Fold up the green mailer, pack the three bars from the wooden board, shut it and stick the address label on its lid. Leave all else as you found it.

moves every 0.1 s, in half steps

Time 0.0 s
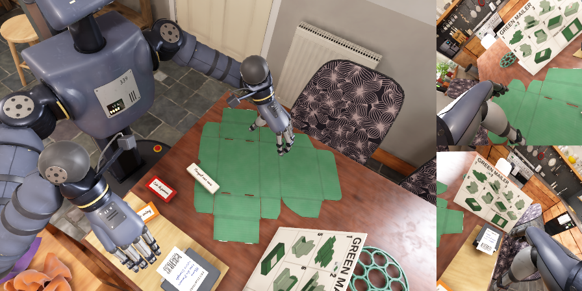C557 R471649288500600500573500431096t515488623i521606624m504606625r487607622l472604602e399653275 L552667363500600500427500568096t515512623i521394624m504394625r487393622l472396602e546676434

hold
R500494500 L500494500
R500480500e500482500 L500480500e500482500
R500464500e500464500 L500464500e500464500
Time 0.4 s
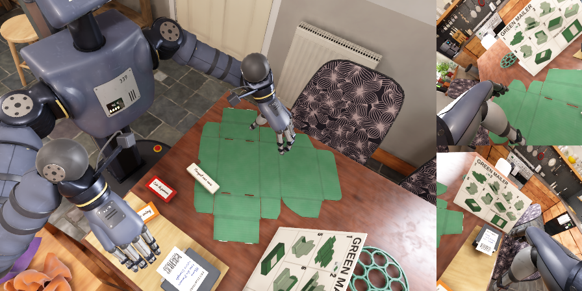C557 R471646288500600500573500431096t515488623i521606624m504606625r487607622l472604602e399651275 L552664362500600500427500568096t515512623i521394624m504394625r487393622l472396602e546675434

R499452502e502454501 L499452502e501454498
R499450502e502454499 L498450501e501454496
R500456500e500456500 L500456500e501456498
R500470500e496466501 L501468498e499464504
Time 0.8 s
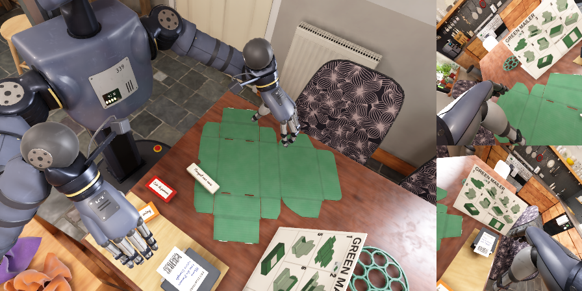C557 R471636288500600500573500431096t515488623i521606624m504606625r487607622l472604602e399641275 L552654363500600500427500568096t515512623i521394624m504394625r487393622l472396602e547665433

R500486500e496480501 Le498480508
R500496500
hold
hold
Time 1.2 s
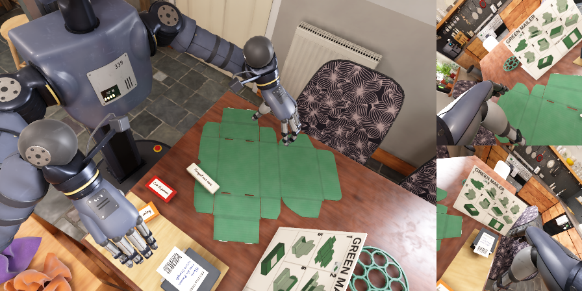C557 R471636288500600500573500431096t515488623i521606624m504606625r487607622l472604602e399639275 L552653362500600500427500568096t515512623i521394624m504394625r487393622l472396602e546662434

hold
L499498502
B500500495
B500500486
B500500475
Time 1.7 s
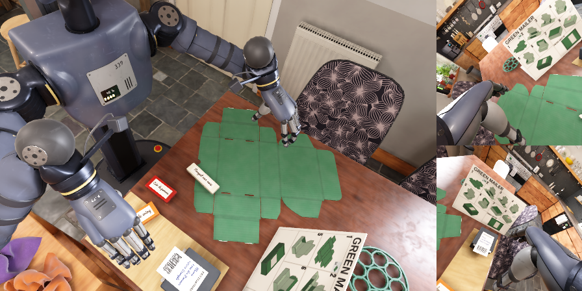C557 R469635287500600500572500430096t515488623i521606624m504606625r487607622l472604602e396639276 L552653361500600500428500570096t515512623i521394624m504394625r487393622l472396602e547662432

R496500499 L497498497 B500500465
B500500455
R496500499 L499498498 B500500447
B500500439
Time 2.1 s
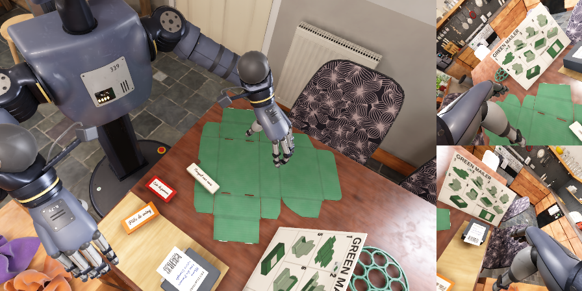C557 R452635282500600500562500422096t515488623i521606624m504606625r487607622l472604602e379639280 L544653344500600500438500578096t515512623i521394624m504394625r487393622l472396602e548662415

L499500498 B500500433
B500500428
R498500499 B500500424
B500500421
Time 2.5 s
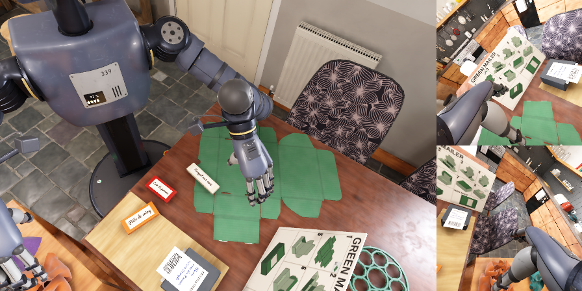C557 R424635278500600500544500410096t515488623i521606624m504606625r487607622l472604602e352639292 L527653318500600500456500590096t515512623i521394624m504394625r487393622l472396602e546662387

B500500420
B500500421
B500500423
R499498502 B500500426
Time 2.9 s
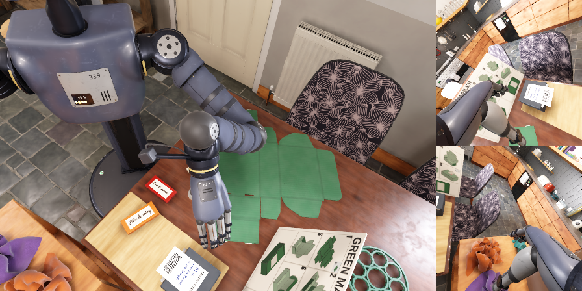C557 R396635280500600500524500403096t515488623i521606624m504606625r487607622l472604602e326639311 L505653298500600500476500597096t515512623i521394624m504394625r487393622l472396602e538662358

B500500431
B500500438
R502500501 B500500445
B500500453
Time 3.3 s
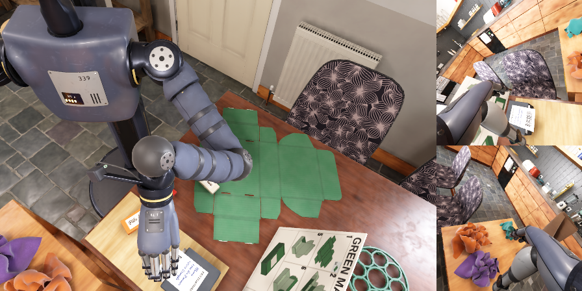C557 R368635289500600500502500400096t515488623i521606624m504606625r487607622l472604602e309639331 L478653282500600500498500600096t515512623i521394624m504394625r487393622l472396602e525662337

B500500462
L504500501 B500500472
R502500499 B500500483
R504498499 L504500501 B499500493
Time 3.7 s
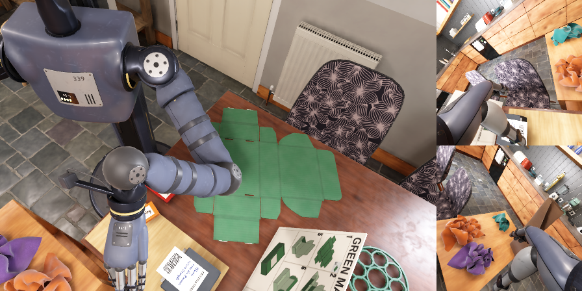C557 R357635294500600500493500400096t515488623i521606624m504606625r487607622l472604602e302639342 L467653278500600500507500600096t515512623i521394624m504394625r487393622l472396602e519662327

R504498499 B491500499
B478500501
B463500501
B452500501
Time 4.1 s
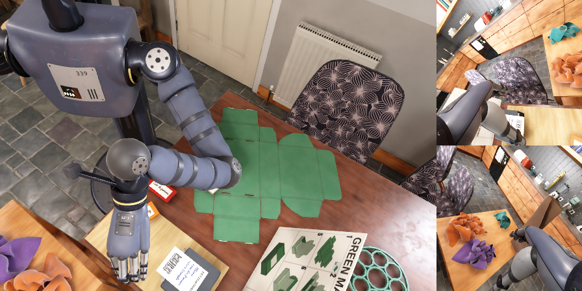C557 R358636302500600501493501400096t515488623i521606624m504606625r487607622l472604602e303639350 L468654285500600501507499600096t515512623i521394624m504394625r487393622l472396602e519662336

B445500501
B445500500
B451500500
B461500500
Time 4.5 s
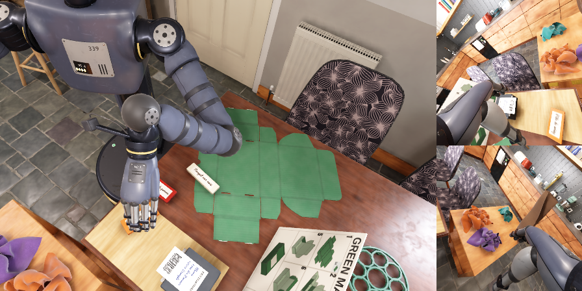C557 R360635326500600500493500400096t515488623i521606624m504606625r487607622l472604602e305639373 L469653310500600500507500600096t515512623i521394624m504394625r487393622l472396602e521662359

B474500500
B489500501
B499500506
L500504494 B502500514
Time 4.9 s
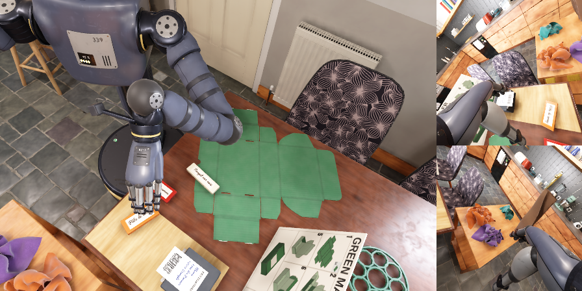C557 R361635332500600500494500400096t515488623i521606624m504606625r487607622l472604602e305639379 L470653317500600500506500600096t515512623i521394624m504394625r487393622l472396602e522662367

B501500525
R503498503 L503498505 B500500534
B500500543
L504500501 B500500551
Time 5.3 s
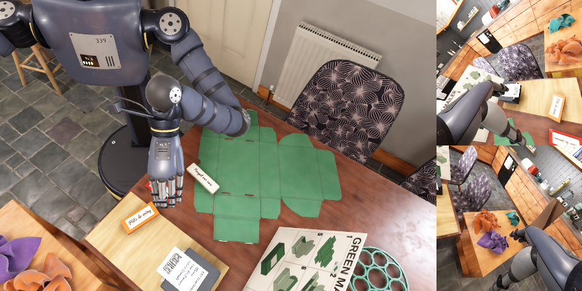C557 R373635326500600500503500400096t515488623i521606624m504606625r487607622l472604602e313639368 L483653322500600500497500600096t515512623i521394624m504394625r487393622l472396602e529662376

B500500559
R502500499 B500500565
B500500570
B500500574
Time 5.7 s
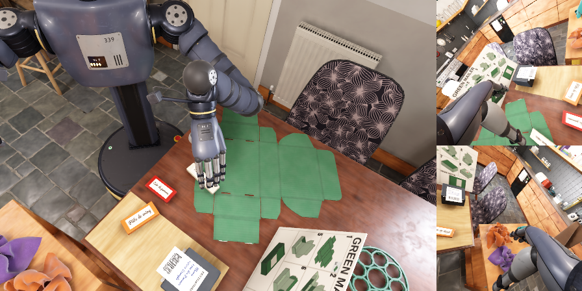C557 R394635319500600500520500402096t515488623i521606624m504606625r487607622l472604602e330639348 L503653333500600500480500598096t515512623i521394624m504394625r487393622l472396602e541662398

B500500578
B500500580
L501500502 B500500581
B500500580
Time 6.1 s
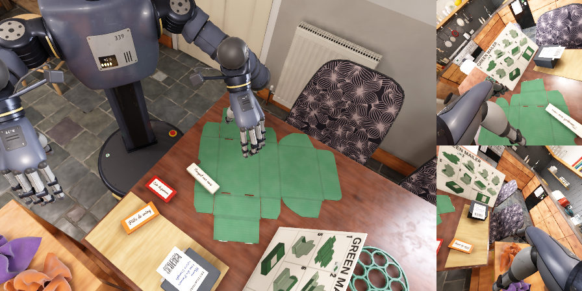C557 R429635316500600500545500411096t515488623i521606624m504606625r487607622l472604602e357639329 L531653359500600500455500589096t515512623i521394624m504394625r487393622l472396602e550662428

B500500579
B500500576
B500500573
B500500568
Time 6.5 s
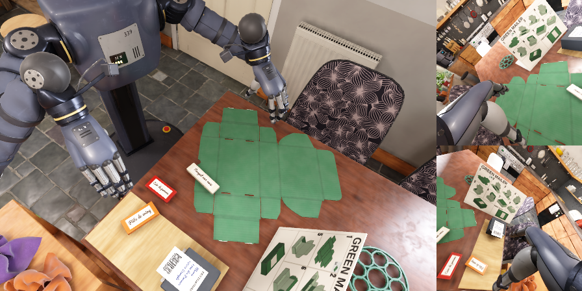C557 R459635321500600500564500423096t515488623i521606624m504606625r487607622l472604602e386639317 L549653386500600500436500577096t515512623i521394624m504394625r487393622l472396602e551662458

B500500561
L499498498 B500500554
B500500547
R498500499 B500500538
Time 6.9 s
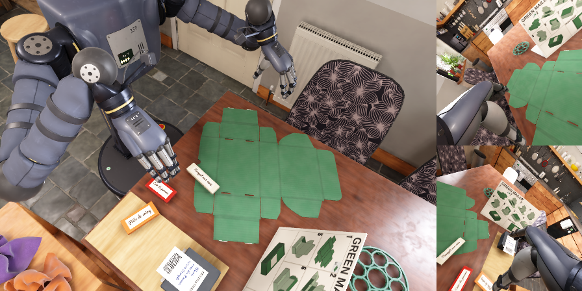C557 R480635329500600500576500435096t515488623i521606624m504606625r487607622l472604602e409639312 L558653408500600500424500565096t515512623i521394624m504394625r487393622l472396602e548662479

B500500529
L498500499 B500500520
R496500499 L499500498 B500500510
hold
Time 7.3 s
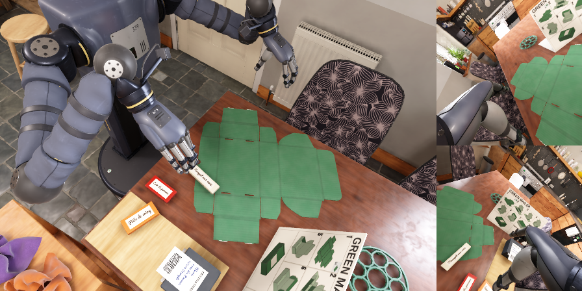C557 R488635333500600500580500441096t515488623i521606624m504606625r487607622l472604602e418639312 L560653417500600500420500559096t515512623i521394624m504394625r487393622l472396602e545662487

hold
hold
R500500500 L500500500
hold
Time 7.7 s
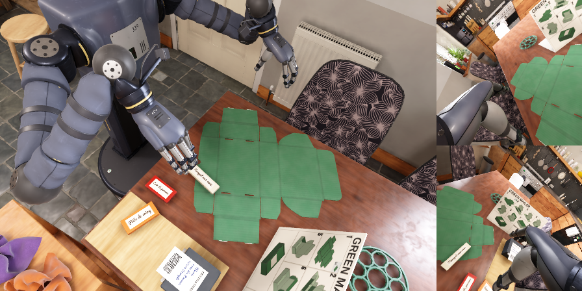C557 R487635333500600500580500441096t515488623i521606624m504606625r487607622l472604602e417639312 L560653417500600500420500559096t515512623i521394624m504394625r487393622l472396602e545662487

hold
R509530511500478500500r500497500l500498501e472506496
R518562524500458500500t500508502i500496501m500498500r500494500l500496502e451510496
R520576526500450500500t500503501i500497501m500497500r500497500l500498501e451526498
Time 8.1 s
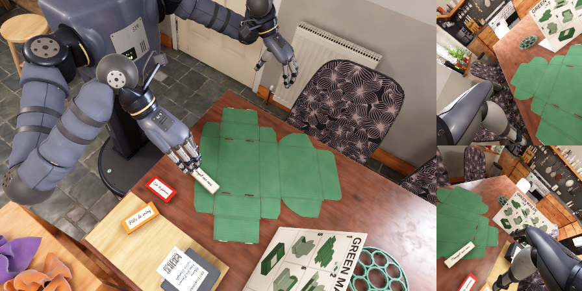C557 R489642335500600500588500453096t515490624i521605625m504606625r488603622l472602603e412640311 L560653416500600500420500560096t515512623i521394624m504394625r487393622l472396602e545662487

R520576526501448498500t500505501i500494501m500495500r500495500l500499501
R521574527501450498500t500504500i500494500m500495500r500495500
R523574529500450500500t500505500m500495500l500496502
R521574529500450500500t500504500i500496500m500495500r500495500l500494503
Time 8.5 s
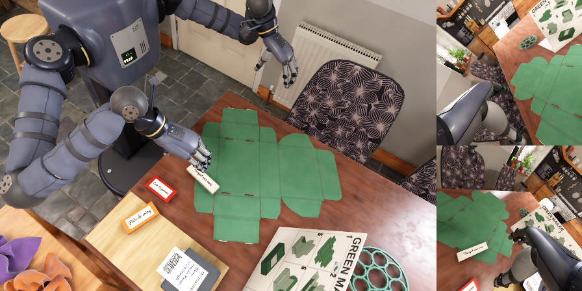C557 R494658341500600500599500490087t515496625i521597625m504600625r488598622l472600605e407648313 L560653416500600500420500559096t515512623i521394624m504394625r487393622l472396602e545662487

R521574527501450498500t500504500i500495500m500495500r500495500
R521574527501450498500t500504500i500495500m500495500r500495500
R521574527500450500500t500504500i500496500m500495500r500495500l501497501
R521574527500450500500t500504500i500495500m500495500r500495500l501496502
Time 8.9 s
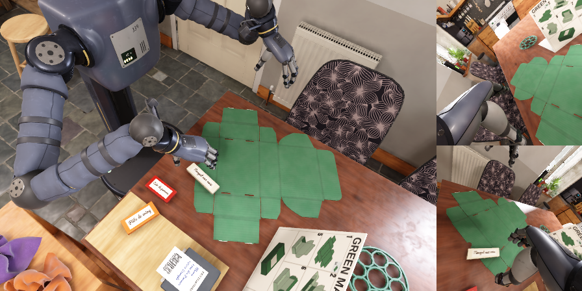C557 R499674347500600499596500528076t515501625i521591625m504593625r488592622l472595607e407656315 L560653416500600500420500559096t515512623i521394624m504394625r487393622l472396602e545662487

R520574526500450500500t500504500i500495500m500495500r500495500l500493502
R518574526501450498500t500504500i500495500m500495500r500495500l500493502
R517576521501452498500t500504500i500495500m500495500r500495500l500495501
R513582514500460500500t500504500i500496500m500495500r500496500l500500499
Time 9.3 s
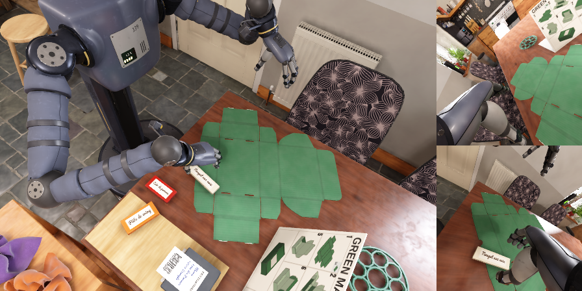C557 R503691353500600500579500561065t515506625i521585625m504587625r488585622l473584611e411664319 L560653416500600500420500559096t515512623i521394624m504394625r487393622l472396602e545662487

R508580509500472500500t500504500m500495500
R503550505500486500500t500504500l499503498
R499516502t500506500i500496500l499502498
R498500499t500514499i500492500m500496500
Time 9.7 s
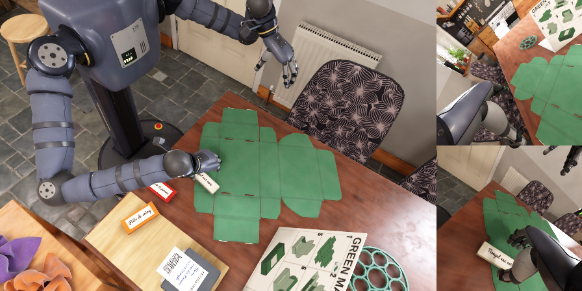C557 R504702354500600500571500571056t515511625i521582625m504583625r488583622l473583611e413668321 L560653416500600500420500559096t515512623i521394624m504394625r487393622l472396602e545662487

Rt500501500i500501500m500499500
Rt500496500i500503500m500501500
Rt500493500m500502500
hold
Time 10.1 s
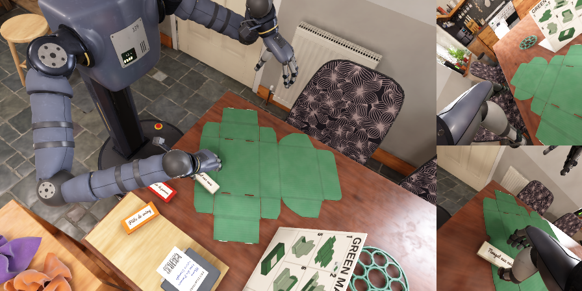C557 R504702354500600500571500571055t515512624i521582625m504582625r488583622l473584609e413668321 L560653416500600500420500559096t515512623i521394624m504394625r487393622l472396602e545662487

R494504507
R482514518500498500500
R475524522500496500500
R477530521500496500500
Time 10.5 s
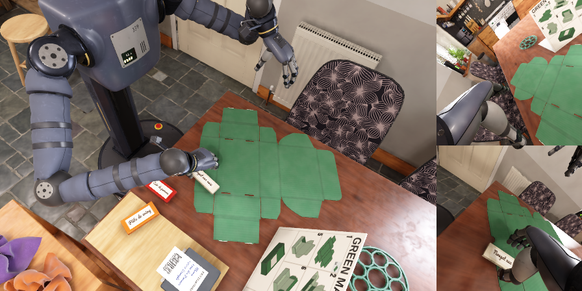C557 R501704356500600500570500571056t515511624i521582625m504582625r488583622l473584609e410669321 L560653416500600500420500559096t515512623i521394624m504394625r487393622l472396602e545662487

R485536515
R491542508500498500500
R498534501
R500518500
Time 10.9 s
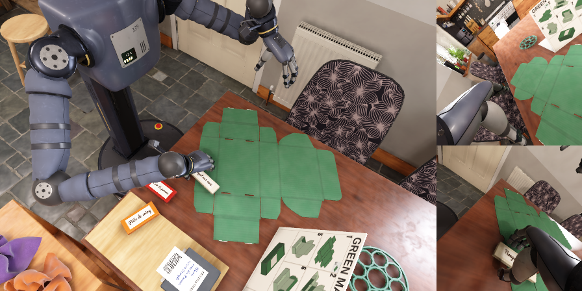C557 R499713359500600500569500573056t515511624i521582625m504582625r488583622l473584609e407672323 L560653416500600500420500559096t515512623i521394624m504394625r487393622l472396602e545662487

hold
hold
Rt500504500i500499500m500499500r500497500l500498500
Rt500509500i500496500m500498500
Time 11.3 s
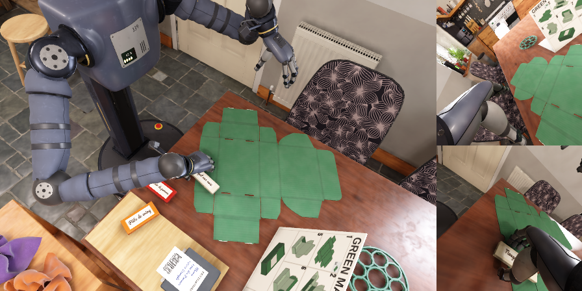C557 R499713359500600500569500573054t515513624i521581625m504582625r488581622l473583609e407672323 L560653416500600500420500559096t515512623i521394624m504394625r487393622l472396602e545662487

Rt501514499i500493500m500497500r500494500l500494500
Rt501517497i500490499m500495499r500494500l500494500
Rt501515497i500490499m500493499r500494500l500494500
Rt500511497i500491498m500493499r500494500l500494500
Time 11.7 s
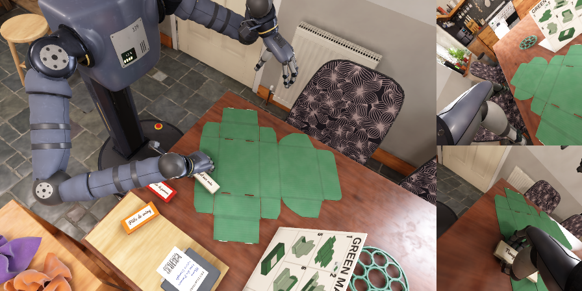C557 R499713359500600500569500573033t516527623i521575625m504575624r488575622l473576609e407672323 L560653416500600500420500559096t515512623i521394624m504394625r487393622l472396602e545662487

Ri500491499m500494500r500495500l500495500
Rt500510498i500490499r500498499l500496500
Rr500498499
Rt501512497i500490498m500496499l500498500
Rt501513497r500499500l500498500
Rm500496499l500498500
hold
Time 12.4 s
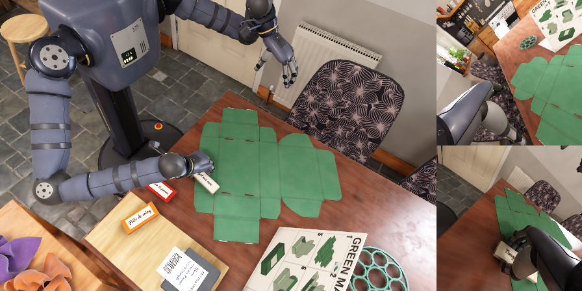C557 R499713359500600500569500573032t516526623i521573625m504573625r488573621l472570609e407672323 L560653416500600500420500559096t515512623i521394624m504394625r487393622l472396602e545662487

hold
R499460498500510500500
R494424490500522500500
R483428470500538500500
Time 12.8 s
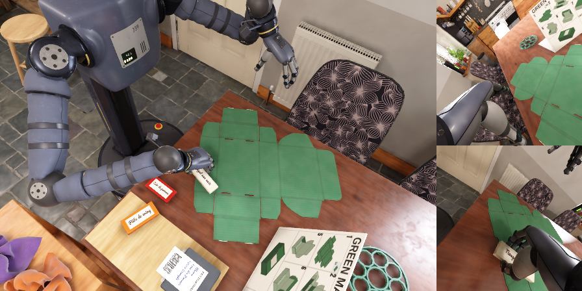C557 R498703357500600500576500565032t516526623i521573625m504573625r488573621l472569609e406669321 L560653416500600500420500559096t515512623i521394624m504394625r487393622l472396602e545662487

R472458452500550500500
R467480441500556500500
R464492436500556500500
R465496434500556500500
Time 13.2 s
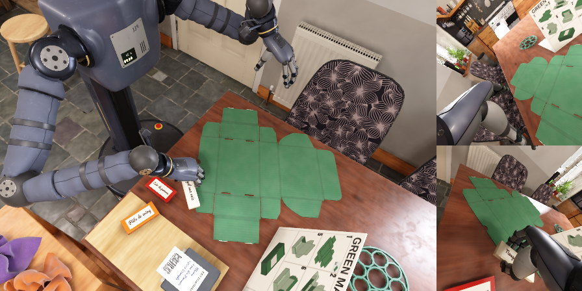C557 R490699344500600500596500528032t516526623i521573625m504573625r488573621l472569609e393664319 L560653416500600500420500560096t515512623i521394624m504394625r487393622l472396602e545662487

R465498434500556500500
R465500434500556500500
R464500436500556500500
R464500436500556500500
